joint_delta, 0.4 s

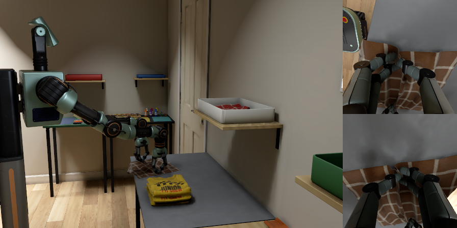R joints 48 -11 33 -2 -80 -166, 634 -106 777, 1 9 -100, -99 10 0, 0, tips 0 -5 145, 12 7 145, -12 4 147. L joints 46 -10 38 -2 -83 -167, 629 115 777, 1 -9 -100, 99 10 0, 0, tips 0 2 144, 12 -14 143, -12 -6 148. Torso joints 723. Base. Camera -113 -1594 1413, 48 86 -18, 87 -48 1

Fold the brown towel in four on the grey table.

R486498548497464499500t500523485i500484492m500478488 L498497522496478502500t500478486i500508497m500524488 B500500500
